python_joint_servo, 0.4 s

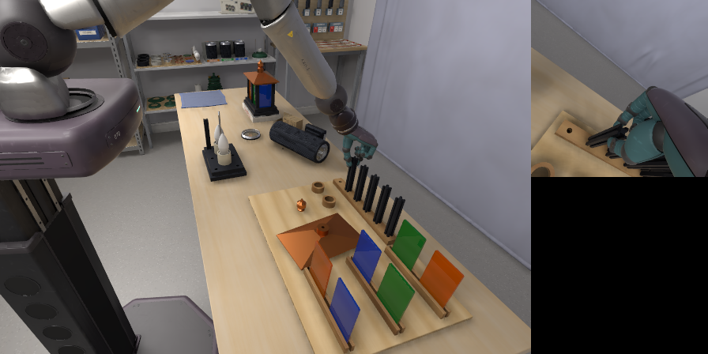R joints -24 72 -7 70 20 1 -9, 688 226 130, 0 0 -100, 97 23 0, 4, tips 15 33 124, 16 59 126, 7 44 69, -10 40 61, -21 39 55. Torso joints 841. Base. Camera 367 -487 578, 7 82 -56, 100 -8 1
arm.servo_j([-0.417, 1.264, -0.127, 1.216, 0.345, 0.025, -0.156])
arm.gripper.move(0.004)
arm.move_thumb(0.015, 0.033, 0.124)
arm.move_index(0.016, 0.059, 0.126)
arm.move_middle(0.007, 0.044, 0.069)
arm.move_ring(-0.010, 0.040, 0.061)
arm.move_little(-0.021, 0.039, 0.055)
torso.move(0.841)
base.move(0.000, 0.000, 0.000)

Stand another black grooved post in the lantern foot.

arm.servo_j([-0.417, 1.250, -0.128, 1.227, 0.344, 0.027, -0.157])
arm.gripper.move(0.000)
arm.move_thumb(0.016, 0.042, 0.121)
arm.move_index(0.017, 0.052, 0.123)
arm.move_middle(0.007, 0.044, 0.065)
arm.move_ring(-0.010, 0.041, 0.057)
arm.move_little(-0.020, 0.041, 0.053)
